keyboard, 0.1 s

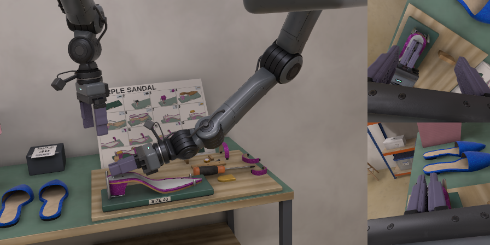R -219 394 1043, -95 21 -21, -22 0 98, 8. L -259 273 1053, 0 100 0, -54 0 84, 94. Base. Camera 504, -2 25 97, 100 7 0

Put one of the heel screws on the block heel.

R> a1 f1 s1 x8
